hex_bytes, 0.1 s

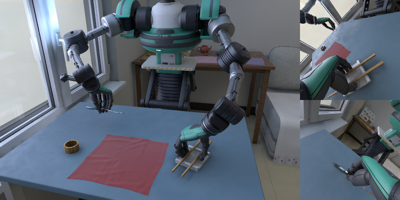R -229 408 876, 0 100 1, 28 -1 96, 0, tips 14 43 124, 21 52 126, 4 50 125, -12 50 121, -28 49 109. L 131 457 614, 2 100 2, 80 0 -60, 40, tips 15 -17 125, 21 -72 125, 4 -73 125, -12 -73 122, -27 -78 110. Base. Camera 478, -1 39 92, 100 3 0

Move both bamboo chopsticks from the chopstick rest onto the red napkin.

800800800800800800FFF800800800800800800800800800800800800800800800800800800800800800ABC8007F280080081380080081480080081480080080C800800800800
